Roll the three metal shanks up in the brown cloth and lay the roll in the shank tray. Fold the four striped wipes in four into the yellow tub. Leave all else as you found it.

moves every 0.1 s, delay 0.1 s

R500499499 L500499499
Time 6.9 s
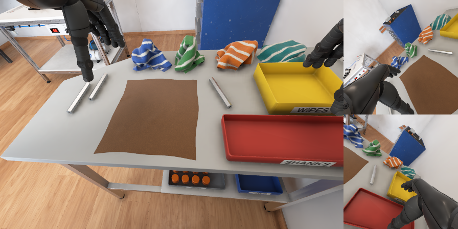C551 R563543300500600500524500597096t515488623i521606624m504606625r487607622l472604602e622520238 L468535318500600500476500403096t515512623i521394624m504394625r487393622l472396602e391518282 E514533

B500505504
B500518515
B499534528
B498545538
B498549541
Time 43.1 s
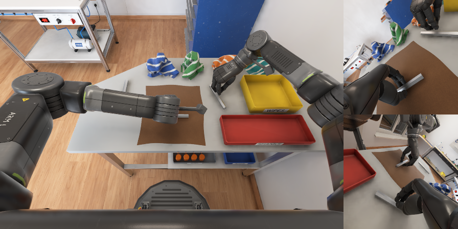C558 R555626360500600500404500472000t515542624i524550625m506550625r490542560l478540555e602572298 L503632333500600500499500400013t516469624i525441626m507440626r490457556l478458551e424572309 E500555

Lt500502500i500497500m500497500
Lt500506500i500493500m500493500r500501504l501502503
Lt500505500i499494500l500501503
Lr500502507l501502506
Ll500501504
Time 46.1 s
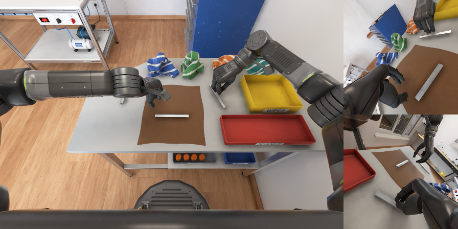C558 R555626359500600500404500472000t515542624i524550625m506550625r490542560l478540555e602572298 L486619341500600500464500407028t515475624i524432626m507432625r490460566l478461560e400559301 E500555

L474496514500520500500e479486484
L475497514500519500500
L477497513500518500500
L480497512500517500500
L481499511500516500500
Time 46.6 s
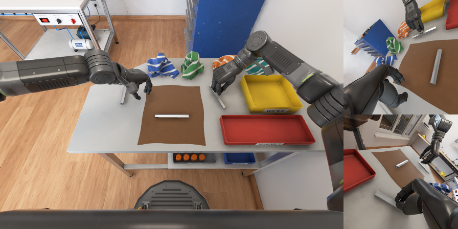C558 R556626360500600500404500472000t515542624i524550625m506550625r490542560l478540555e602572298 L472618350500600500433499426028t515475624i524432626m507432625r490460566l478461560e390553294 E500555

L482500510500515500500
L483500510501515500500
L483501510501516500500
L482502511500517500500
L482503511500517500500
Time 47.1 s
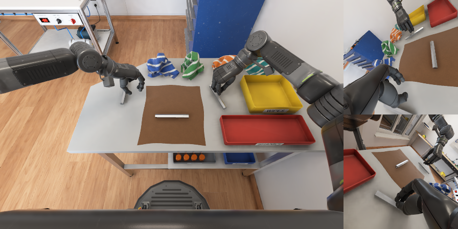C558 R556626360500600500404500472000t515542624i524550625m506550625r490542560l478540555e602572298 L463618356500600500416500446028t515475624i524432626m507432625r490460566l478461560e388552292 E500555

L484503510500517500500
L485503509500516500500
L485503510500516500500e508506507
L485504509500515500500
L486503509501515500500
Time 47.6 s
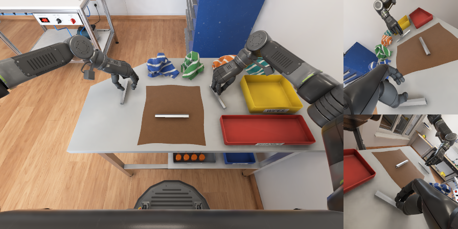C558 R556626359500600500404500472000t515542624i524550625m506550625r490542560l478540555e602572298 L455620361500600500404500473028t515475624i524432626m507432625r490460566l478461560e390557293 E500555

L487503508501514500500
L488504507500513500500
L490504507500511500500
L491503506500510501500
L493502504500508501500
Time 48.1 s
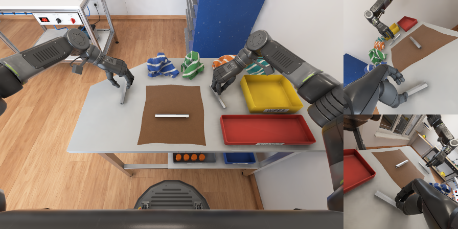C558 R556626359500600500404500472000t515542624i524550625m506550625r490542560l478540555e602572298 L449623366501600500400501495028t515475624i524432626m507432625r490460566l478461560e396560297 E500555

L495502502500506500500
L497501501500503500500
hold
hold
L500499499
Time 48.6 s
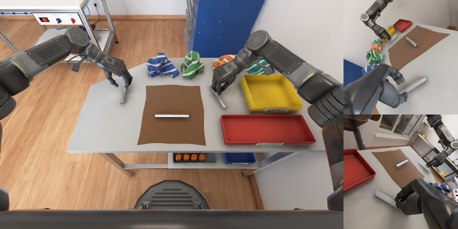C558 R556626359500600500404500472000t515542624i524550625m506550625r490542560l478540555e602572298 L447623367500600500400500502028t515475624i524432626m507432625r490460566l478461560e399561299 E500555

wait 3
Lt500504501i500494501m499503498
Lt499515502i497482502m499516486
Lt499528501i495472500m499522470
Lt500530499i495472498m500519459
Lt500523497i494480496m501508466
Lm501503484
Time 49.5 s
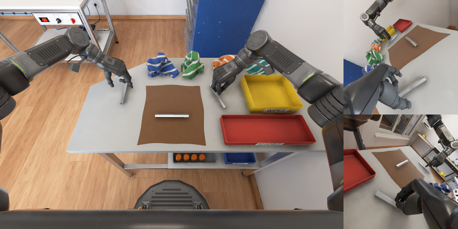C558 R556626359500600500404500472000t515542624i524550625m506550625r490542560l478540555e602572298 L447624367500600500400500502050t515495626i520409627m505452602r490460566l478461560e399561300 E500555

Lm500501494
Lm500500496
Lm500499497
Rt500497501i501506502m500498498
Rt500481503i501523504m499489484r500499501
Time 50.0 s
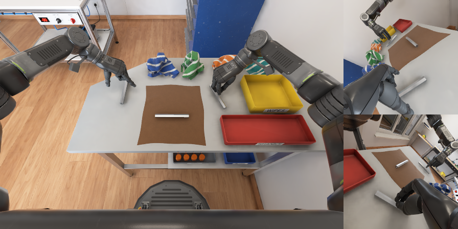C558 R556626359500600500404500472000t515542624i524550625m506550625r490542560l478540555e602572298 L447624367500600500400500502071t515512623i515396624m506457575r490460566l478461560e399561300 E500555

Rt499466503i497541502m499487466r500499503l500500501
Rt500460500i493543498m500496457r500499505l501499503
Rt500464496i493531495m501505467l501499504
Rt500477496i494517496l501499503
Rt500488497i496507498r500500501l500500502
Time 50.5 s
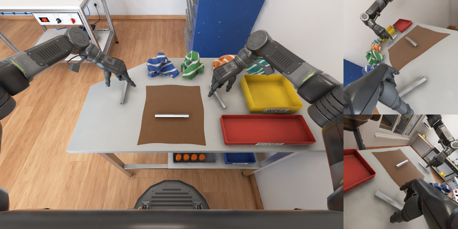C558 R556626359500600500404500472055t515500626i519599626m505541579r490540565l479539558e602572298 L447624367500600500400500502071t515512623i515396624m506456575r490460566l478461560e399561300 E500555

Rr500500501
Rt500506501i499498501 Lt501498501i500503501
Rt500513501i499493501 Lt501492501i500508501
Rt500514500i500487502 L500499499t500489501i500512501
Rt500511495i500488500 L500500499t500487501i500510500
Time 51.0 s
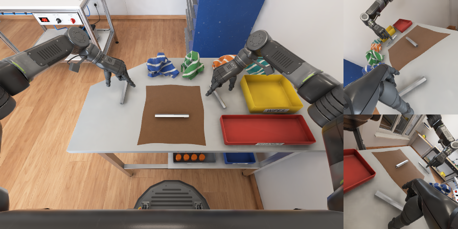C558 R556626359500600500404500472063t515495624i515602625m506544574r490540566l479539560e602572298 L447624367500600500400500502067t515510624i515400625m506456575r490460566l478461560e399561300 E500555

Rt500510490 Li500506498
R500500499t501512484i500493491 L500500499i500507490
R500500499500499500500t501510487i500489483 L500500499t500499497i501511482
Rt501511492i501490484 L500501499t500495493i501510484
R500499499t501510497i501491491 L500501499t500490485i501509491
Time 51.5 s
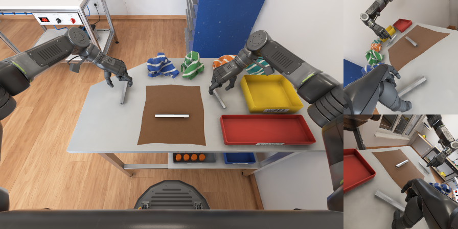C558 R556626359500600500404500472036t516513612i515585621m506544574r490540566l479539560e602572298 L447624367500600500400500502045t515496625i515416620m506456575r490460566l478461560e399562300 E500555

R500500499t500506499i501490497 L500501499t501490484i501510498
Ri501494499 L500501499t501490488i501505500
R500500499500499500500i501495500 L500501499t501490495i501504500
R500500499 L500501499t500495499i500501500
L500501499t499499500i500506499m500500499r500500499l501499499
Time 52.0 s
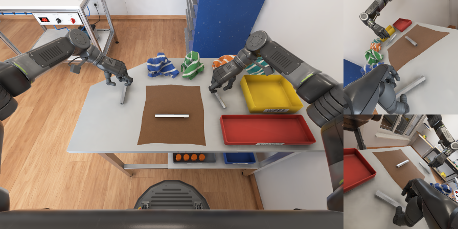C558 R556627359500600499404500471018t516524607i517570608m506544574r490540566l479539560e602572298 L447625367500600500400500502023t517481607i517430608m506456575r490460566l478461560e399562300 E500555

R501500498i500498499 L500501499t500502500i500501500r500499500l501500500
R501500498501499500500t501505498i501494497m500500498r500500498l500500498 L500501499t501498499
Rt501500500i500499500m501500500r499500500l500499500 L500501499t500497499i500501500
R500500499t501500500i499502501m500500501r500500501l500500501 L501501499t500492498i501507498m500500498r500500498l500500498
Rt500499501r500500501l500500501 L501501499t500497500i500499500m500500501r500501500l500499500
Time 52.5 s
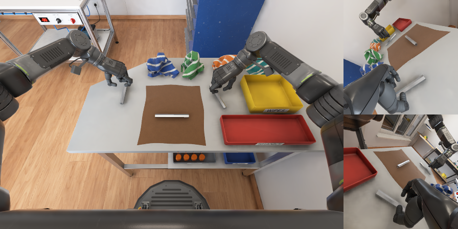C558 R556627359500600500405500470013t517526605i518565606m506543573r490540565l479539559e602572298 L447626367500600500400500502018t517477606i517432607m506456574r490459566l479461560e399563300 E500555

R499500499500499500500 L500501499
L500501499r500500501l500500501
R500500499
L500500499
L500500499
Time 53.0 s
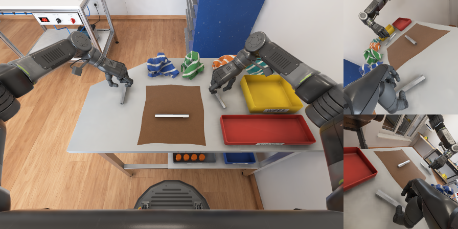C558 R555628359500600500405500469016t517525606i517569608m506543574r490540566l478539560e602572298 L447627367500600500400500502015t517474606i517432607m506457574r490460566l479461560e400563300 E500555

R500499499500499500500
L500500499
R500499499
hold
hold
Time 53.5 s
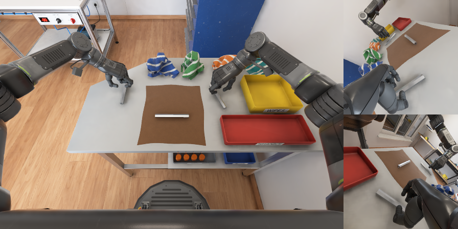C558 R556628359500600500405500468016t517525606i517569608m506543574r490540566l478539560e601572298 L447628367500600500400500502015t517474606i517431607m506456575r490460566l479461560e400564300 E500555

hold
hold
L501498499
hold
hold
L501499498
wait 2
R500502499 L500501500
R500505499 L500504500
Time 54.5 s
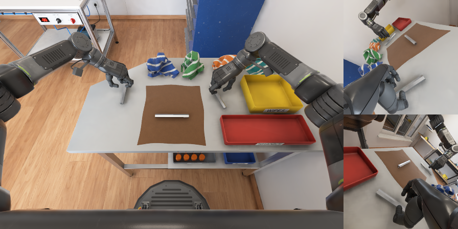C558 R556628359500600500405500468016t517525606i517569608m506543574r490540566l478539560e601572298 L447628367500600500400500502015t517474606i517431607m506456575r490460566l479461560e400564300 E500555

R500508499 L500507499
R500509500 L500509499
R499510500 L500511500e506503503
R499511500 L501512500
R500511499 L501511500
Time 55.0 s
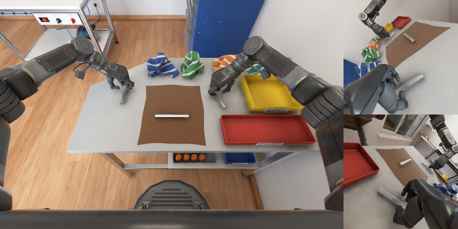C558 R555632359500600500405500468016t517525606i517569608m506543574r490540566l478539560e600574299 L447632367500600500400500502015t517474606i517431607m506456575r490460566l479461560e401566300 E500555

R501511499 L500511499
R500508499 L500508499
R500506500 L500506499
hold
R500500499
